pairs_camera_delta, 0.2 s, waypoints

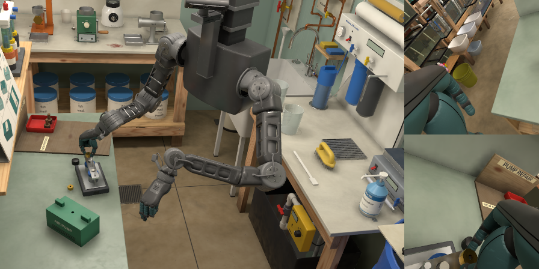R -495 82 2047, -12 83 54, -92 -30 25, 9, tips 14 30 124, 15 64 125, 6 45 62, -11 43 56. L -187 282 1656, -12 84 54, 54 -40 74, 16, tips 15 -25 124, 15 -69 126, 7 -43 74, -10 -40 66. Base. Camera 1342, 12 -83 -54

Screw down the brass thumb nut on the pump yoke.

R: position x=+0 y=-1 z=-1 rotation rx=+0.2 ry=+0.0 rz=-0.1 grip=-9 thumb thumb_x=+1 thumb_y=+6 thumb_z=-1 index index_x=+1 index_y=-5 index_z=-1 ring ring_x=+0 ring_y=+0 ring_z=+0 | L: position x=+0 y=+0 z=+0 grip=-1 thumb thumb_x=+0 thumb_y=+0 thumb_z=+0 index index_x=+0 index_y=+0 index_z=+0 middle middle_x=-1 middle_y=+0 middle_z=+0 ring ring_x=+0 ring_y=+0 ring_z=+0 | base forward=+0 left=+0 turn_left=+0.0
